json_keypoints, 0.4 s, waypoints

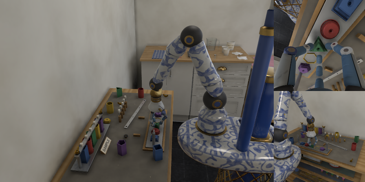R 358 -67 937, -1 1 -100, 100 2 -1, 36, tips 0 -26 147, 23 13 147, -23 13 147. Base. Camera 253 993 1681, 18 -88 -45, -98 -18 -4
{"arm": {"points": [359.4, -68.5, 1056.6, 330.2, -67.9, 936.8, 386.5, -66.9, 936.3], "thumb": [0.0, -26.0, 146.7], "index": [23.0, 13.1, 147.0], "middle": [-22.6, 13.1, 147.0]}, "base": [0.0, 0.0, 0.000]}

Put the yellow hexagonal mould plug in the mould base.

{"arm": {"points": [413.9, -76.6, 1113.2, 378.9, -79.0, 993.0, 449.3, -66.2, 993.5], "thumb": [0.0, -34.7, 146.7], "index": [29.6, 17.2, 147.0], "middle": [-30.2, 17.6, 147.0]}}
